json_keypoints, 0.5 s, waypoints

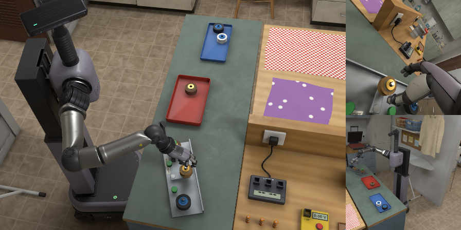R 496 -375 1022, 0 0 -100, 96 -27 0, 60, tips 12 3 105, 20 76 106, 6 76 106, -9 33 55. Base. Camera 552 -1161 2381, -6 60 -80, 100 1 -7
{"arm": {"points": [496.6, -375.7, 1142.0, 457.7, -364.4, 1022.1, 534.7, -386.1, 1021.8], "thumb": [12.2, 3.1, 105.0], "index": [19.6, 76.0, 105.7], "middle": [5.6, 75.6, 105.8], "ring": [-8.7, 33.5, 54.9]}, "base": [0.0, 0.0, 0.000]}

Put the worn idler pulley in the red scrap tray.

{"arm": {"points": [502.8, -380.4, 1129.2, 463.3, -368.8, 1009.2, 542.6, -391.9, 1009.3], "thumb": [12.3, 1.5, 104.8], "index": [19.5, 77.0, 105.6], "middle": [5.6, 76.8, 105.8], "ring": [-8.8, 33.6, 54.7]}, "base": [0.0, 0.1, 0.000]}
